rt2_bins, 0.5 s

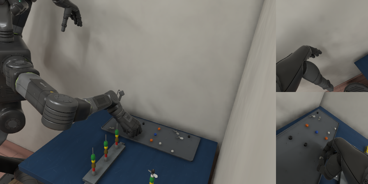R 446 -447 16, 13 10 -99, 60 -80 0, 1, tips 18 34 106, 19 56 109, 6 44 67, -10 41 60, -21 41 54. L 299 -96 468, 1 10 -99, -85 -52 -6, 96, tips 15 12 123, 21 -106 124, 4 -106 125, -13 -107 122, -28 -104 102. Base. Camera -30 -1172 693, 50 74 -45, 84 -54 6

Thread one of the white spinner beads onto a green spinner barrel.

0 102 117 195 128 128 128 255 128 128 128 128 128 128 128 128 128 128 128 128 128 128 128 128 128 128 128 128 128 0 128 128 128 128 128 128 128 128 128 128 128 128 128 128 128 128 128 128
